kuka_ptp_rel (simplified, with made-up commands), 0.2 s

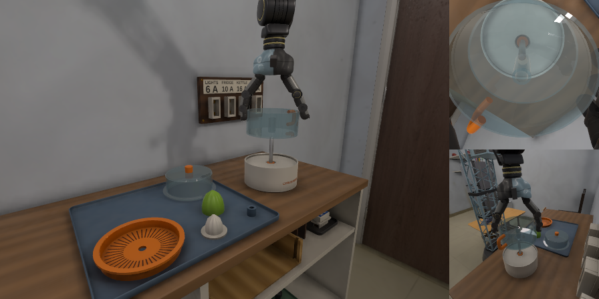R joints 45 69 8 80 -14 32 -66, 635 -488 1026, 0 0 -100, 82 58 0, 152, tips 0 -96 174, 30 79 178, 0 83 177, -30 78 179. Torso joints 892. Camera 192 85 1100, 73 -63 -25, -66 -75 -1

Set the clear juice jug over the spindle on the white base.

PTP_REL {A1 -0.04, A2 0.80, A3 -0.11, A4 -0.50, A5 -0.06, A6 -0.03, A7 0.00}
GRIP(139.9)
